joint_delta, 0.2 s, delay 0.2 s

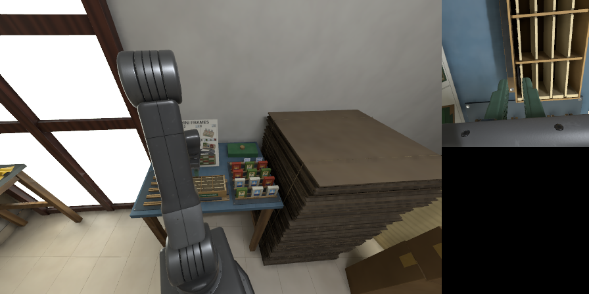R joints 3 33 105 0 42 102, 450 -88 924, 0 0 -100, -96 26 0, 18. Torso joints 478. Base. Camera -88 -29 1530, 73 -27 -63, -34 -94 0

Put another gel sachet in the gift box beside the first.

R628517418501565377500
